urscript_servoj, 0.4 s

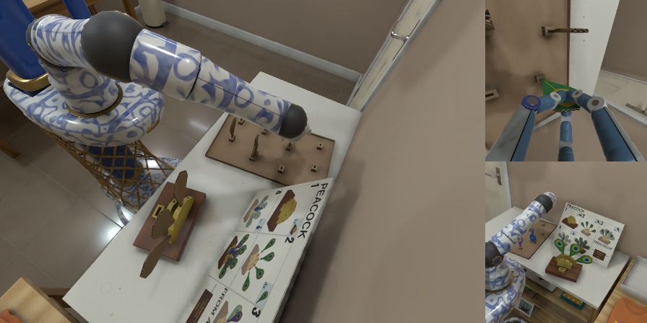R joints 14 64 41 73 6 46 -64, 625 250 124, -1 65 -76, 41 70 59, 2, tips 0 -8 146, 6 3 147, -11 6 146. Torso joints 562. Base. Camera 682 -246 669, -22 47 -85, 87 48 4
servoj([0.2362, 1.1255, 0.7125, 1.2655, 0.0964, 0.8071, -1.1198])
rq_move(252)
set_thumb([0.000, -0.008, 0.146])
set_index([0.006, 0.003, 0.147])
set_middle([-0.011, 0.006, 0.146])
set_torso([0.562])
set_base([0.000, 0.000, 0.0000])

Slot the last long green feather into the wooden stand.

servoj([0.2377, 1.1043, 0.7160, 1.2662, 0.1003, 0.8225, -1.1087])
rq_move(175)
set_thumb([0.000, 0.025, 0.121])
set_index([-0.029, -0.017, 0.107])
set_middle([0.028, -0.016, 0.108])
